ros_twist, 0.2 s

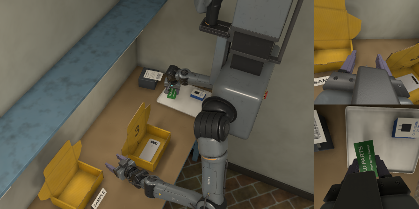R 427 -396 84, 4 -25 -97, -98 -18 0, 51. L 474 248 162, 89 -31 -34, -33 -94 0, 60. Base. Camera -88 1005 1603, 27 -61 -74, -91 -42 2

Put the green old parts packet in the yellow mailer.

right_twist: {linear: {x: -0.077, y: 0.257, z: 0.037}, angular: {x: -0.01, y: 0.00, z: 0.93}}
right_gripper: {position: 0.049}
left_twist: {linear: {x: 0.000, y: 0.000, z: 0.000}, angular: {x: 0.00, y: 0.00, z: 0.00}}
left_gripper: {position: 0.060}
cmd_vel: {linear: {x: 0.000, y: 0.000}, angular: {z: 0.00}}
